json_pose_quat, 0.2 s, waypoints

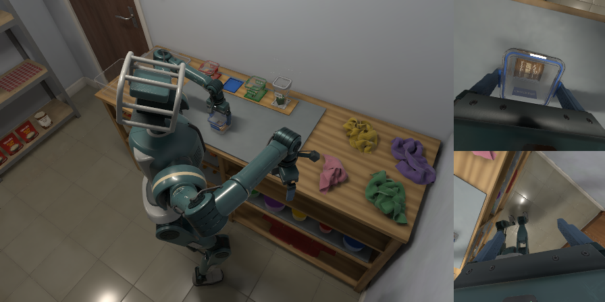R 384 -289 368, 0 0 -100, 0 -100 0, 110. L 278 340 81, 0 0 -100, -66 75 0, 105. Base. Camera 152 -817 1254, 7 62 -78, 97 -22 -9
{"right": {"position": [0.384, -0.289, 0.368], "rotation": [0.000, -1.000, 0.000, 0.000], "gripper": 0.110}, "left": {"position": [0.278, 0.340, 0.081], "rotation": [0.002, -0.351, 0.936, 0.001], "gripper": 0.105}, "base": [0.000, 0.000, 0.000]}

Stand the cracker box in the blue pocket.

{"left": {"position": [0.279, 0.340, 0.091], "rotation": [0.002, -0.351, 0.937, 0.002], "gripper": 0.095}}
